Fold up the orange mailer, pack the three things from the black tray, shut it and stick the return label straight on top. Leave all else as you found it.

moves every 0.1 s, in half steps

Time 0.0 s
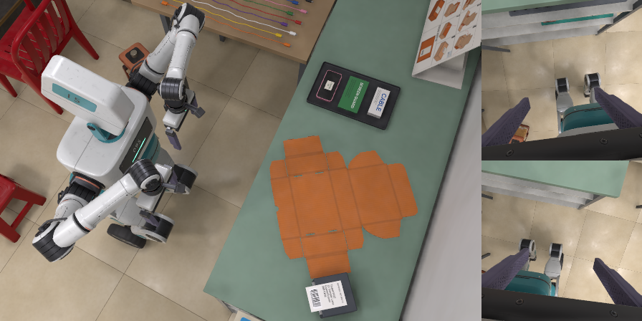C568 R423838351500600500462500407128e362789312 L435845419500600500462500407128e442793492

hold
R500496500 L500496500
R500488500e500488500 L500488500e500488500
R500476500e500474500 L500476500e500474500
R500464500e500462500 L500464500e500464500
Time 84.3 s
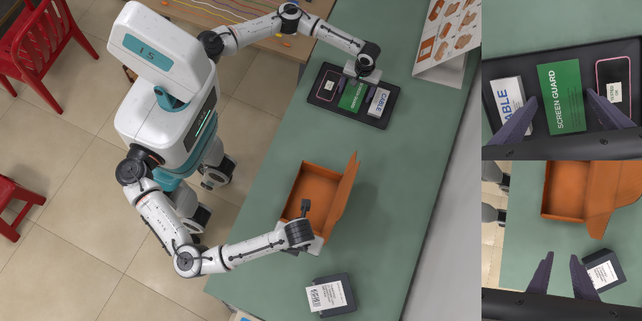C568 R523836318504599510592500461032e452799301 L590888475500600500409500541098e524816510

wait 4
L500500500500500500460
L500500500500500500460
L500500500500500500460
hold
hold
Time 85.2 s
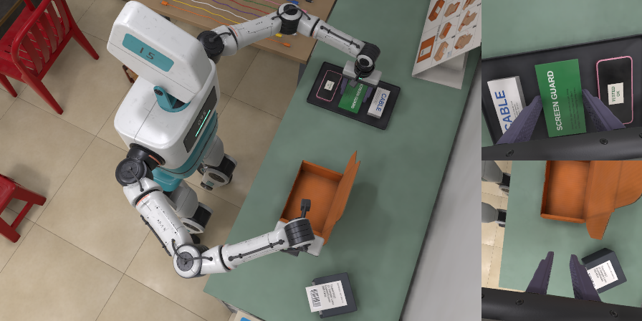C568 R523836318504599510592500461032e452799301 L590889475500600500409500541079e524817510

L500500500500500500460
L500500500500500500490
L500500500500500500490
L497478497500500500490
L493438489
L481424467
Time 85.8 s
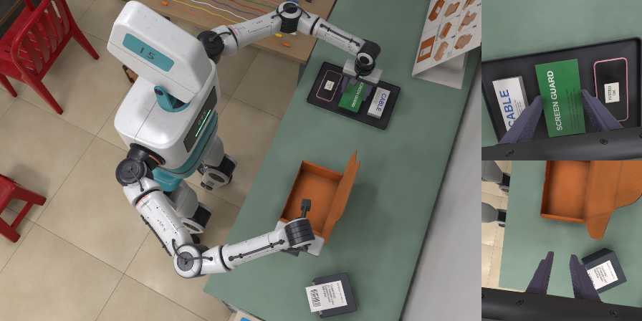C568 R523836318504599510592500461032e452799301 L589885474500600500409500541075e523815511

L464446434500500500500
L454470414500498500500
L452478407
L450480407
L450482407499498502500e520494462
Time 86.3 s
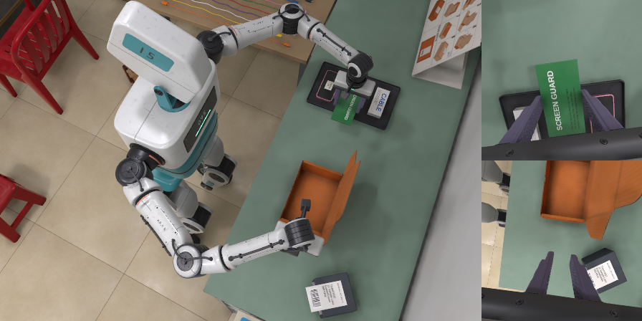C568 R523836318504599510592500461032e452799301 L577873452501600500408501540075e526814507

L450482407
L452482407
L452480407
L452482407499498502500
L452486407
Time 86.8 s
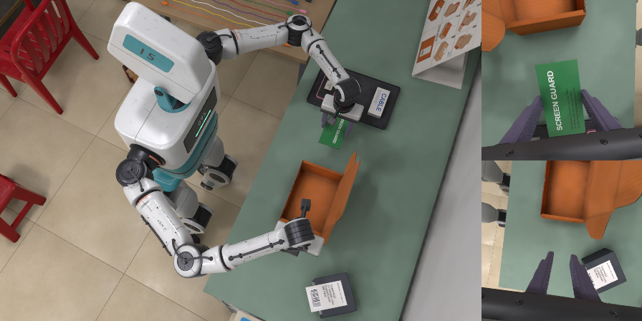C568 R523836318504599510592500461032e452799301 L564868426501600500408500539075e531813493

L452490405
L457494403498500499500e512492428
L460500401
L460502401
L460504401
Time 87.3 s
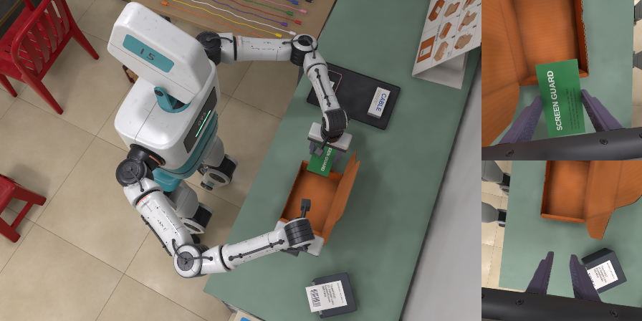C568 R523836318504599510592500461032e452799301 L552867400500600500408500538075e534812471

L460502401
L460502401
L460502401
L460504401
L469502425
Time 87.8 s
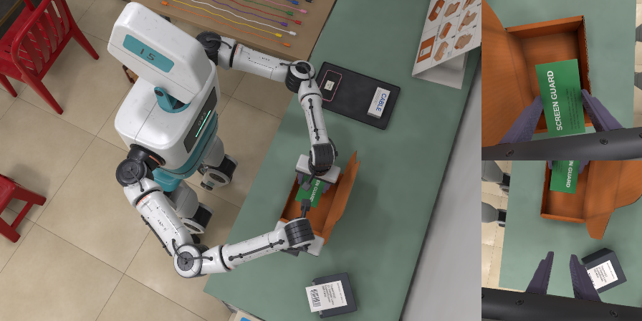C568 R523836318504599510592500461032e452799301 L541867373500600500408500538075e530812446

L486500464
hold
hold
hold
L501532498e500508500
